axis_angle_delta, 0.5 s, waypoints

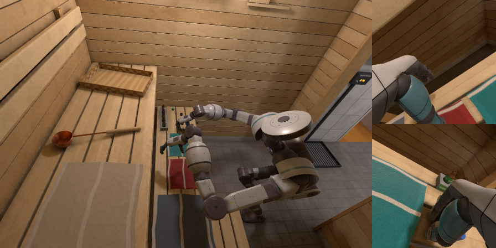R 722 -464 23, 0 0 -100, 99 -14 0, 24, tips 21 30 153, 29 68 153, 6 81 155. L 814 -105 167, 0 0 -100, -100 0 0, 119, tips 22 14 152, 30 -130 154, 6 -130 154. Base. Camera 867 707 1230, -10 -71 -69, -99 4 11

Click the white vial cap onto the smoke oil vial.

right gripper: 4.6; thumb: 0.0 -0.6 0.0; index: 0.1 2.2 0.1; middle: 0.0 0.9 0.0
base: 0.0 0.0 0.0
